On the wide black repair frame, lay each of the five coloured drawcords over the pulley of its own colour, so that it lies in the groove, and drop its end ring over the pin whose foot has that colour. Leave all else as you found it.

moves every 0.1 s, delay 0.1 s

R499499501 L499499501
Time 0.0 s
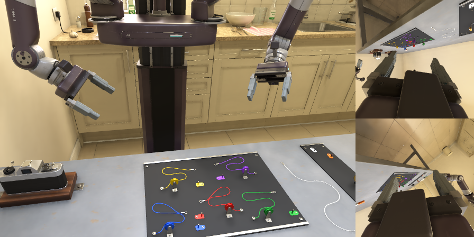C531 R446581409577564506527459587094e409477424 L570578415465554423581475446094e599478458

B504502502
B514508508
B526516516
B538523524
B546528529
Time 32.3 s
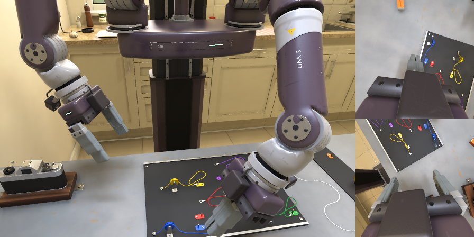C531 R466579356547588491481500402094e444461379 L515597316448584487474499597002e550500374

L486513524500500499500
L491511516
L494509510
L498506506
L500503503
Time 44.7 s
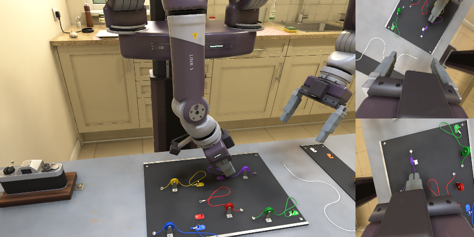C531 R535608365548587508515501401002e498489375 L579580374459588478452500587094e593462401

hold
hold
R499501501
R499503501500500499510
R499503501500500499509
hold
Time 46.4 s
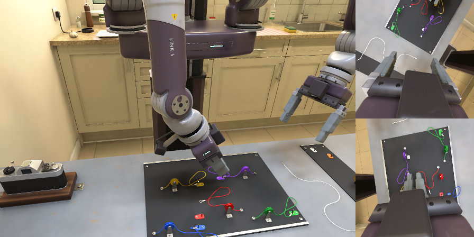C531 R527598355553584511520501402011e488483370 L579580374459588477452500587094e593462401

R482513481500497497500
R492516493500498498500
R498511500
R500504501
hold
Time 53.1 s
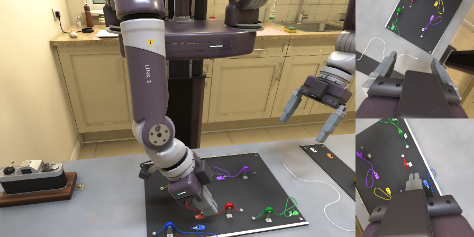C531 R520607334551586494487501401002e482493365 L579580374459588478452500587094e593462401

R499502501
R499502501
R499502501
R499502501
hold
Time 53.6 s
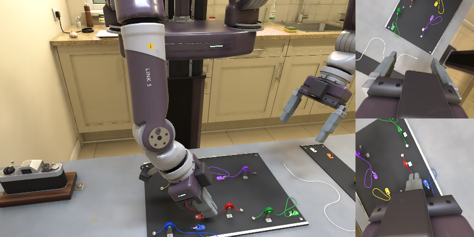C531 R520608334551586494487501401002e482494365 L579580374459588478452500587094e593462401

hold
hold
R500500501
R500502501
R500503501
R500503501500500499510
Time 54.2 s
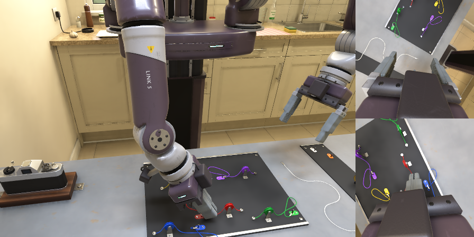C531 R520609334551586494487501401002e482495365 L579580374459588478452500587094e593462401

R499501501500500499509
R499500501
hold
hold
hold
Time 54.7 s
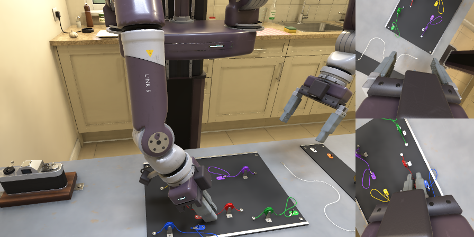C531 R520610334551586494487501401011e482496364 L579580374459588478452500587094e593462401

R499488501
R497476502500500501540
R487467506500501501540
R474465512500501501540
R461471517500501501540
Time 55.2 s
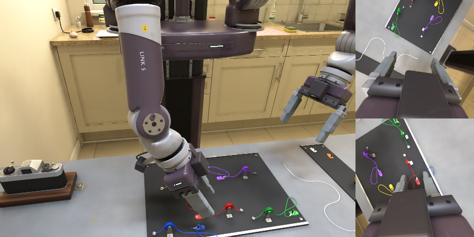C531 R516600335550586493486500401053e481488366 L579580374459588478452499587094e593462401

R453479521500501501540
R449484523501501501512
R449484523501501501500
R449484522501501501500
R449484523501501501500
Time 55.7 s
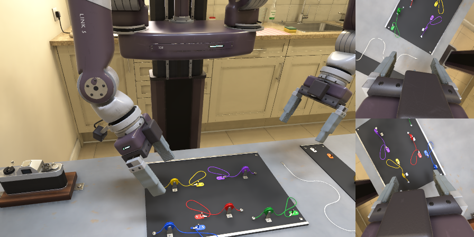C531 R492589345549587492484500401094e464473370 L579580374459588478452499587094e593462401

R449484523501501502500
R452485522501501502500
R460487518
R471491513501501501500
R484495508
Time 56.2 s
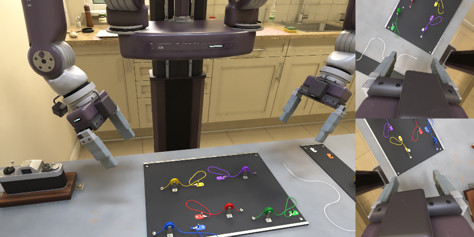C531 R468581355547588491482500402094e446464377 L579580374459588478452500587094e593462401

hold
hold
hold
hold
hold
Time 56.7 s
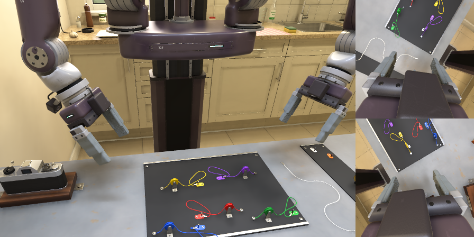C531 R466581356547588492481501402094e443462378 L579580374459588478452500587094e593462401

hold
hold
hold
hold
hold
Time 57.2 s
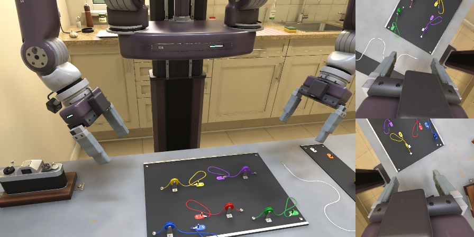C531 R466581356547588492481501402094e443462378 L579580374459588478452500587094e593462401

done
